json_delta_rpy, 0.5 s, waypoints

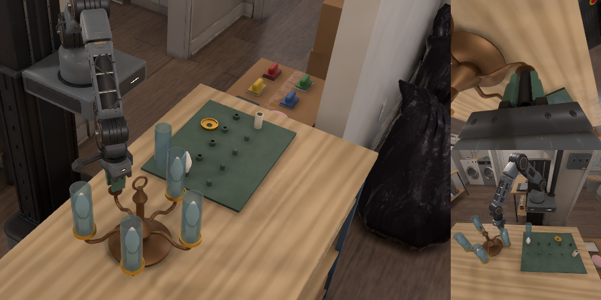R 427 -303 111, 0 0 -100, -91 42 0, 20. Base. Camera 1192 -1238 1259, -33 69 -64, 87 49 9

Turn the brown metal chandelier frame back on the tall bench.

{"arm": {"position": {"x": -0.1, "y": -2.9, "z": 1.0}, "rotation": {"roll": -0.6, "pitch": -0.3, "yaw": 0.4}, "grip": 0.49}, "base": {"forward": 0.3, "left": 0.0, "turn_left": 0.0}}
